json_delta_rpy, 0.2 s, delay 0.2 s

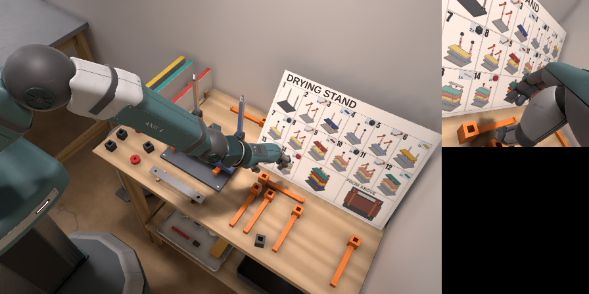R 513 530 118, 11 25 -96, 73 64 24, 46, tips 15 16 124, 24 77 126, 7 77 125. Base. Camera 686 23 874, -33 51 -79, 84 55 1

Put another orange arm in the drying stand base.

{"arm": {"grip": 0.47}, "base": {"forward": 22.9, "left": 0.0, "turn_left": 0.0}}
